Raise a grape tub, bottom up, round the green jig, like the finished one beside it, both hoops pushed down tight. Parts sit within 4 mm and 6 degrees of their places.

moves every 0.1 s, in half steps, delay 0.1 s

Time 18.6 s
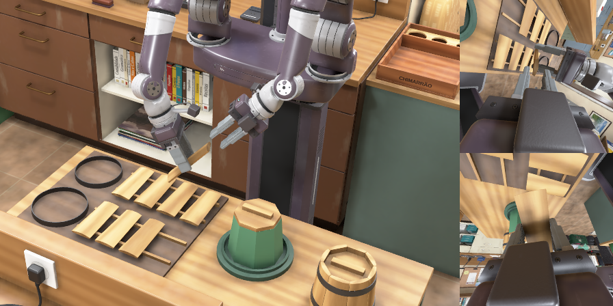C536 R485791636543589487511509599053e474685685 L502771636429571501430430514028e559670665

hold
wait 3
R501500501
hold
hold
hold
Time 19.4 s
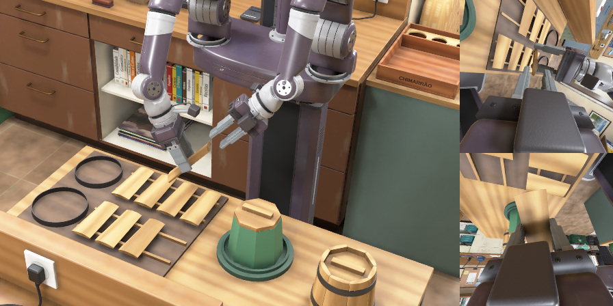C536 R485791636543589487511509599053e474685685 L502771636429570501430430514028e559670665

L492508503
L485518505
L479524505
L477522503
L482518502
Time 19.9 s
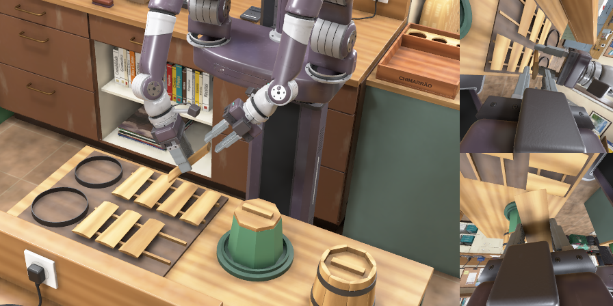C536 R485791636543589487511509599053e474685685 L498776637429571501430430514028e556674663

L487512502
L494506503
L500502503500498500472
hold
L500498503
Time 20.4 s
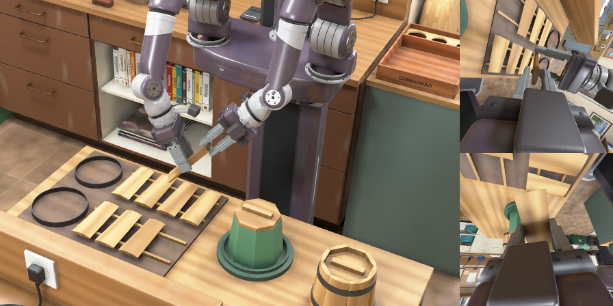C536 R485791636543589487511509599053e474685685 L496778637429571501430430514010e554675662

hold
R501498501500500500511
hold
hold
hold
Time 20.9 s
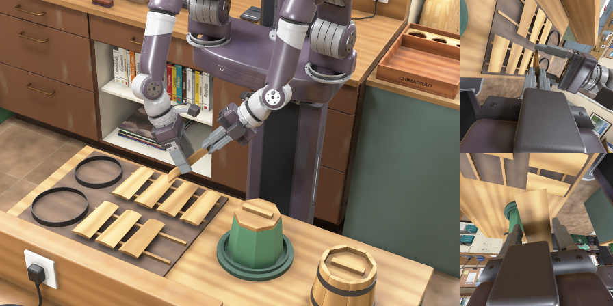C536 R485791636543589487511509599064e474685685 L496778637429571501430430514009e554675663

R500498503
R496490504 L501498501500500494500
R492484506 L503502497500498486500
R492486509499490504500 L506508479502490474500
R496494510497480509500 L513516454503480467500
R503512508497470511500 L522526422508470466500
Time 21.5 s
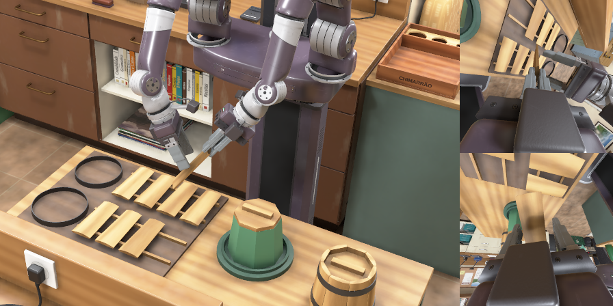C536 R483789638541590489503510599064e474683686 L497780632443582497418443507009e551673662

R510532507496464513500 L527532399512462467500
R514542508496460516500 L531534389513458466500
R514544511495460517500 L534532392513454466500
R513542510493460516500 L537528400512448470500
R514542511496460516500 L540522408511442474500
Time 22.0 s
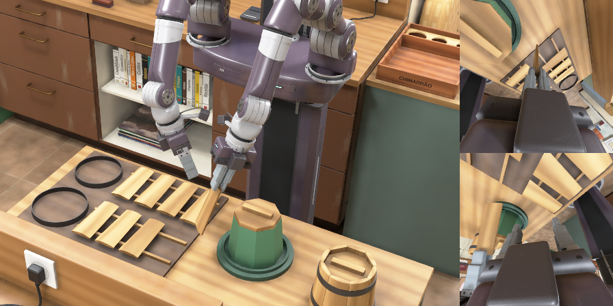C536 R486798639532595498470512595064e478688682 L504789606469595493409469471009e545678649

R514540511496460516500 L542514421509438479500
R513540510496460516500 L543508434508432483500
R513540507493460516500 L545502449508428488500
R513542507493462516500 L547498462507426493500
R512540508495462514500 L550500473505424494500
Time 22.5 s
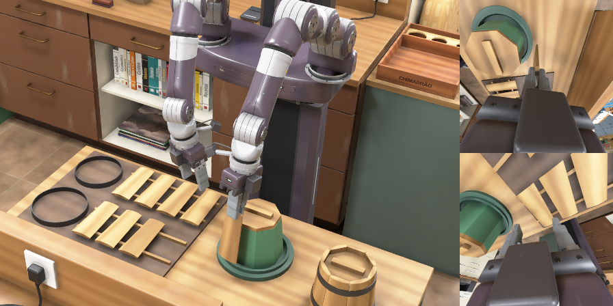C536 R490811641516599504433508573064e486696677 L516792586491599490446487417009e546689639

R512540508496462516500 L552502483504424496500
R510536507496466513500 L556504496503424497500
R509534505496472510500 L557502504501428499500
R506532505497480509500 L549504516501436499500
R504528504497486506500 L535506524500446497500
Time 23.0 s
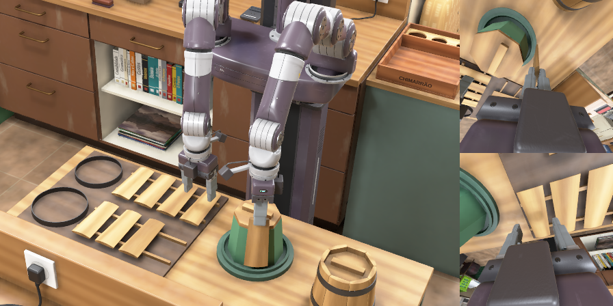C536 R492821642505600504414502552064e491701674 L529793584499600490504490401009e550689637

R503520503497492503500 L522506529499462499500
R500514503499496501500 L509502528500478500500
L503500520500488500500
hold
hold
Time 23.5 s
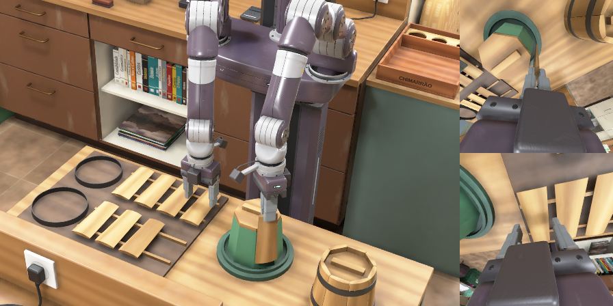C536 R493825642502600503412500547064e493705673 L534795590503599490529490405009e551686639

hold
hold
R499514504 L500514506
R499528504499500501500 L500528508501500501500
R500534503 L500530508
R500532503 L500526506
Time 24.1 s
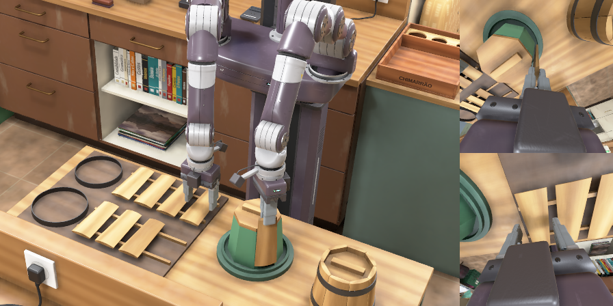C536 R493830643502600503412500547064e493710672 L534799591502600491529491405009e550689637

R500528503 L502522504
R500520503 L500518503
R500510503
R500502503500500500460 L500506503500502500510
R500498500500500500460 L500506503500502500509
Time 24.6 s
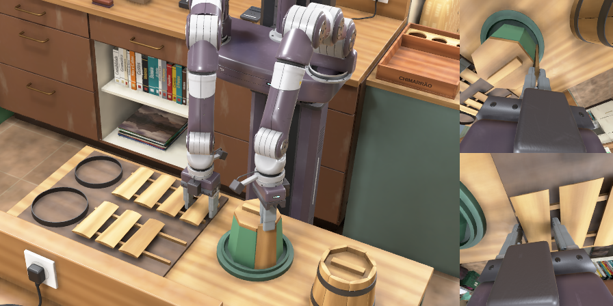C536 R493835643502600503412500547063e493714671 L534803591502600491529491405009e550691636

R500498500500500500460
R500498500500500500490
R500494503500500500490 L499494501
R499478504499502499490 L500478503
R497456503498506496500 L497460506500498503510
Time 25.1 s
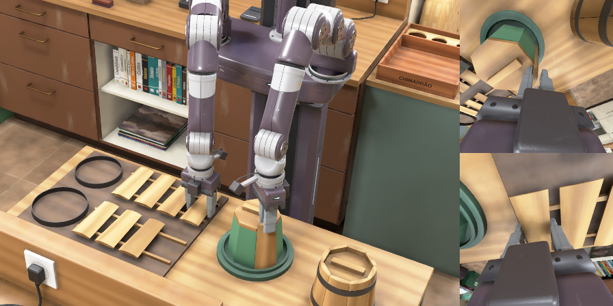C536 R493834643502600503412500547053e493712671 L534802591502600491529491405018e550690636

R492428503500518489500 L479446522503492511500
R483410506499534480500 L459440544508486521500
R473418505498544470500 L441446560511480532500
R466434504496550466500 L430456569514476538500
R463448501496552466500 L424464572515476539500
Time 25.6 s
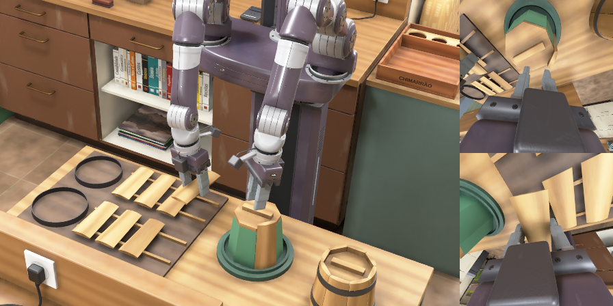C536 R488816643519598498429515569053e485699677 L525790600485599496541502409028e552680643

R462458500496552466500 L426466573517476541500
R460462501496552466500 L426468573520476540500
R460462501496552466500 L427468571522476540500
R460460501498552468500e447490527 L429468573524478539500
R459460500498552468500e448488526 L429470573527478539500
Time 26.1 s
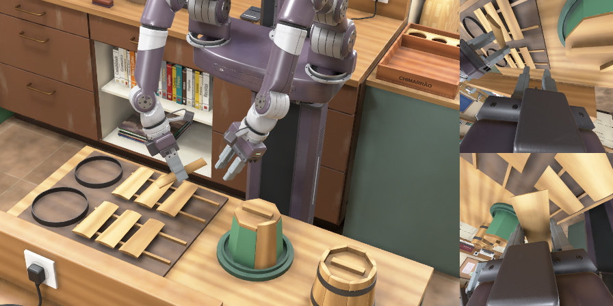C536 R477803643544587477483533593053e466692687 L503781621449586505555537425028e551673652

R459460500496552466500 L430474571528480537500e486504509
R460462498495550468500 L434476567527482536500e480508503
R465466500496544472500 L444480560525486532500e480512501
R472472501498536479500 L455486548521488525500e480516501
R479480499498526484500 L468490533515492519500e484514499
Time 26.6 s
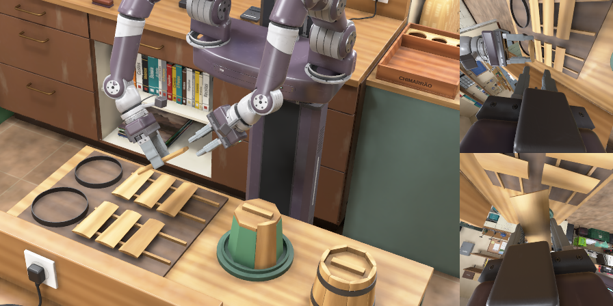C536 R466794642551572453533534588053e456690695 L487775637426566512551567445028e547674654

R489488500498516490500 L482494522510496512500e489510497
R496492502 L492496512504498507500e494506497
R500496500 Le499502499
R503498500500500500500
hold
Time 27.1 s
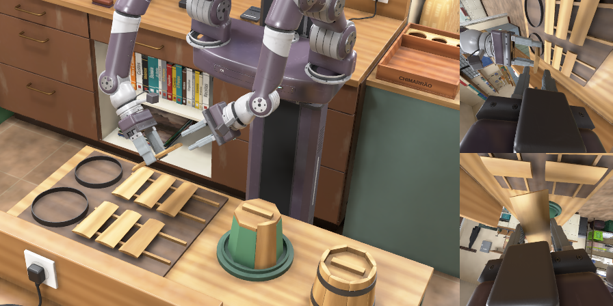C536 R465793642550570449541533585053e455690696 L484775640422561513548572449028e546676654

hold
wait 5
L490506507
L479516511499498499500
R501498501 L475520509
L475520509
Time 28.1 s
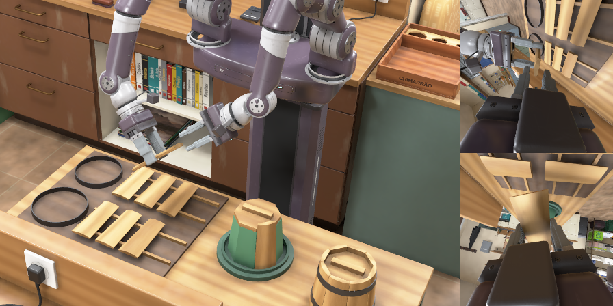C536 R465793642550570449541533585053e455690696 L482777640422562513548571449028e543677654

L480518506
L486512506500500500500
L494506503
L499500501500500500472
hold
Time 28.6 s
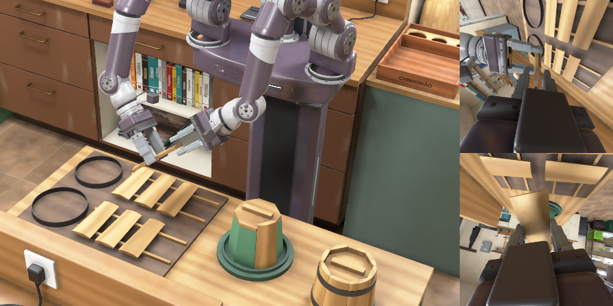C536 R465793642550570449541533585053e455690696 L476781642423562513549571449023e539681654

hold
hold
R501498501500500500511
hold
hold
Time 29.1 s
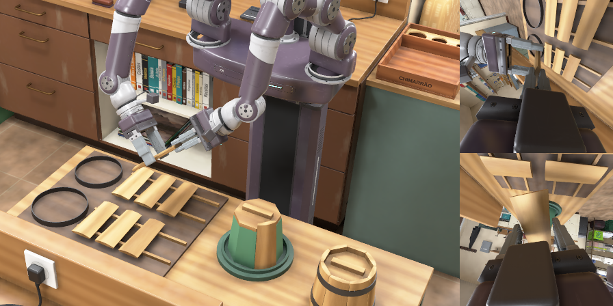C536 R465793642550570449541533585064e455690696 L476781642423562513549571449009e539681654

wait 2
R497490506 L501498501497498494500
R492484512500498503500 L506500500494498486500
R486488509500490508500 L521504498489504479500
R487498502500480517500 L541510495486514471500
R491512489499474524500 L562514487486526471500
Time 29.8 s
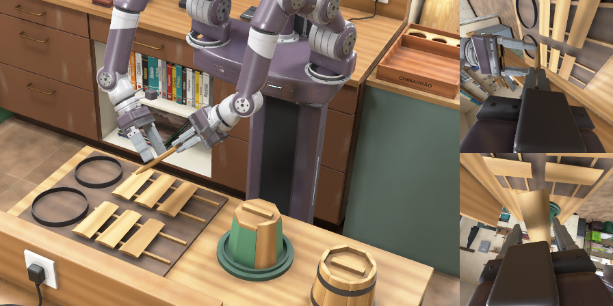C536 R462791643550572452535534587064e455688697 L479782641431572510556562444009e540677657

R497524477499470527500 L579518484489536471500
R501530473499468530500 L586520482489542471500
R501530473499468530500 L587520481488542469500
R499530475499468530500 L589518482488542469500
R496528475499468530500 L589518482489544471500
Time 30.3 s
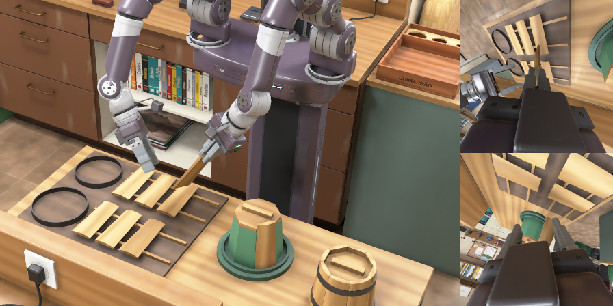C536 R461797638543583464503539592064e458691691 L497786637455587520547542423009e544675653

R496528475499468530500 L589516482489546471500
R498530473498468531500 L589516482488548472500
R496530472498468531500 L586514482485552475500
R496528472499468530500 L586510482485556478500
R495526473499468530500 L580506485485560483500
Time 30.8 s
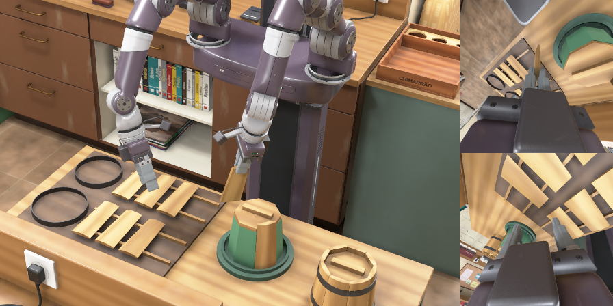C536 R460807629527593475460534585064e464698682 L522791631490597521512522403009e548675650

R495528473498468531500 L575504488487566490500
R496528472498468531500 L568500487489570495500
R495526470499468530500 L559500484491572497500
R494526472499468530500 L552500477493574499500
R495526473498468528500 L546502469494576500500
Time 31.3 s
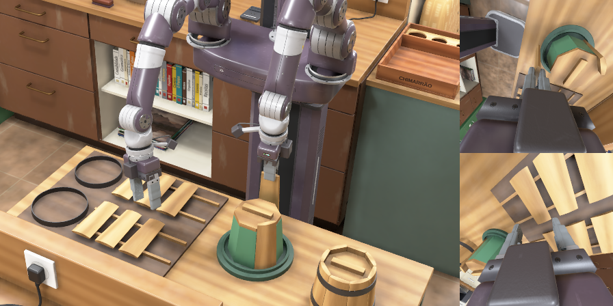C536 R458814621507598480429519568064e470706675 L540792626505599511453512412009e553674650

R496524475498472526500 L539504462497574500500
R497524477499476524500 L530504457499572499500
R497524483498480520500 L516506457499562499500
R497526489499486516500 L503506462499550499500
R497522494500492508500 L494506472499536499500
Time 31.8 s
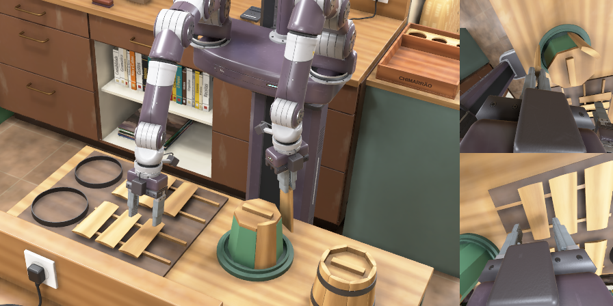C536 R457821615492597479413503550064e474712672 L547793615509600505412510453009e556676646

R499514499500496503500 L487504482500524500500
R500506503 L488500492
L496498499
hold
R500498503
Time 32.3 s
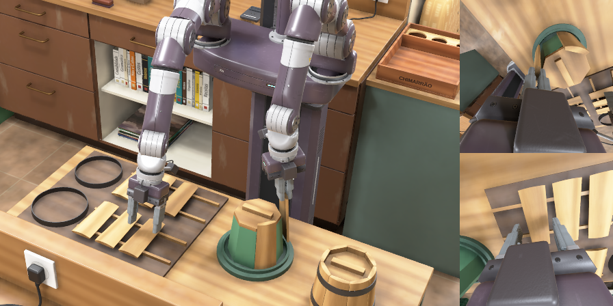C536 R457825614489597479411500546064e475716671 L545795610510599503405510471009e554679644

hold
hold
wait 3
R499498504
hold
hold
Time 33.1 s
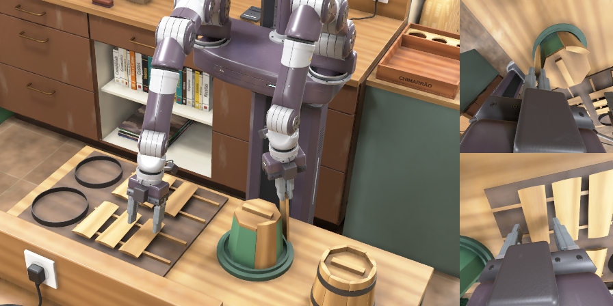C536 R457825614489597479411500546064e475716671 L545795611510599503405510470009e554679644

hold
R499510499 L494510500499502499500
R497524494499500501500 L490522499
R496534493 L490526499500502500500
R496534493 L494524500
R497528494 L499520501
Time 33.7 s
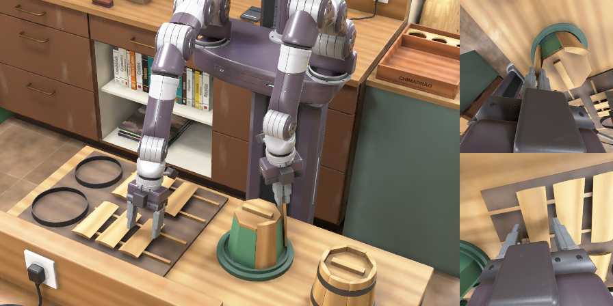C536 R456831612489597479411500546064e475724670 L543799610510599503405511471009e552683641

R497518497 L500514503
R500508500 L500508503
R500502503500500500460 L500500503500500500510
R499498501500500500460 L500498503500500500509
R499498501499500499460
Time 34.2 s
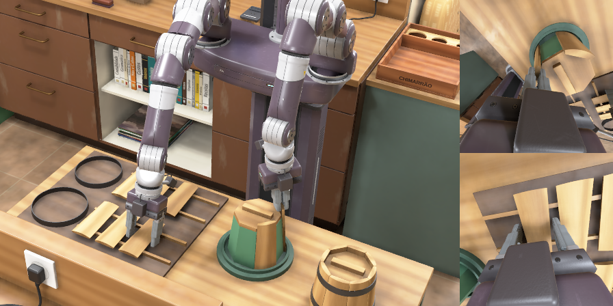C536 R456835612489597479411500546062e475727670 L543803610510599503405510472009e552685640

R501498501497500500490
R500494503500500500490 L500494503
R502480504501502499490 L500482503
R504458507501506499500 L499466504499500501510
R512434519505516491500 L488452516500504508500
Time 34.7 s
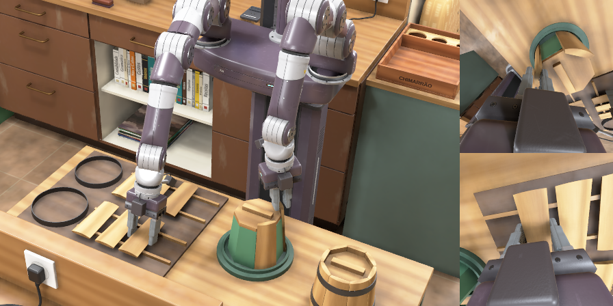C536 R456832612489597479412500547053e475723670 L543800610510599503405510471023e552682642

R521418533511528483500 L473446532503508517500
R531424551516540474500 L456452549506514525500
R540444563519546471500 L445464561508516535500
R546462568520548470500 L440474564508518538500
R547470569522550468500 L440478564505518538500
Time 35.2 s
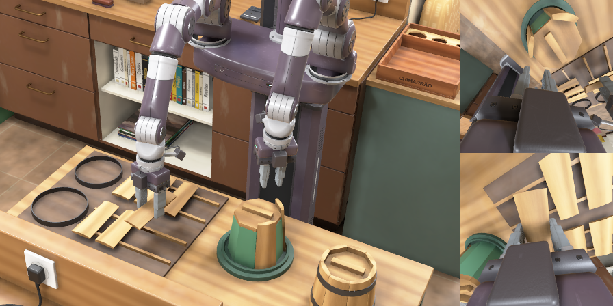C536 R463815623503600491433508573053e474705674 L533789621489599507402490481028e555672651

R549474571520550467500 L440478564504518540500
R549476571520550467500 L441480565504516540500e503490514
R549474571520550467500 L441480565503516541500e500496511
R547472567519548468500 L441482563500516541500e497500509
R547474567520548470500 L444484560498514540500
